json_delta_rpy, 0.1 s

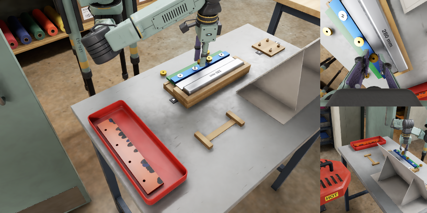R 633 210 88, 0 0 -100, 93 -37 0, 24. Base. Camera 1213 -238 603, -62 30 -73, 45 89 -1

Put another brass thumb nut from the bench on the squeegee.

{"arm": {"position": {"x": -1.9, "y": -4.5, "z": -1.9}, "grip": 0.12}}
